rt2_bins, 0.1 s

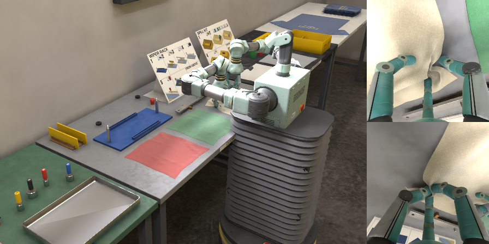R 401 -263 879, 0 0 -100, 0 100 0, 5, tips 0 1 144, 12 9 144, -11 10 144. L 400 -86 835, 0 -1 -100, 0 100 -1, 53, tips 0 34 147, 31 -17 147, -30 -17 147. Base. Camera -587 1720 1822, 50 -73 -48, -83 -56 0

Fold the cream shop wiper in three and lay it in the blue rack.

0 128 128 128 128 128 128 233 128 128 128 128 128 128 128 128 128 128 128 128 128 128 128 197 128 126 128 131 125 128 125 126 128 128 128 128
